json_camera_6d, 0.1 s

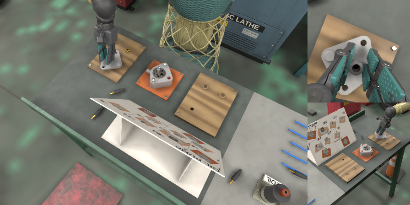R -207 -200 958, -13 67 73, -90 -38 20, 24. Camera 824, 0 -45 -89
{"arm": {"position": [-0.207, -0.200, 0.958], "rotation": [-0.414, 0.632, -0.655, -0.902, -0.384, 0.199], "gripper": 0.024}}

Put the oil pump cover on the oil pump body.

{"arm": {"position": [-0.205, -0.200, 0.955], "rotation": [-0.414, 0.632, -0.655, -0.902, -0.384, 0.199], "gripper": 0.000}}
